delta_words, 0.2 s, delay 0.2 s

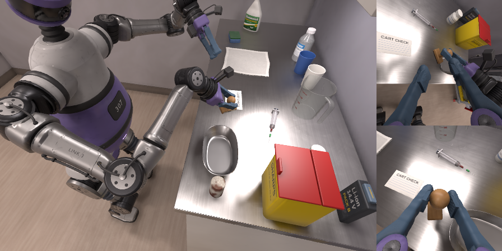R 156 503 535, 73 64 24, 11 23 -97, 24. L 95 392 673, 51 64 -57, 13 -72 -69, 35. Camera 639, 0 77 64, 100 0 0

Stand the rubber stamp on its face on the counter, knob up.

R left 1 down 56 away 33 tipnear 12 ccw 4 tipright 3 close 24 L right 0 tipaway 0
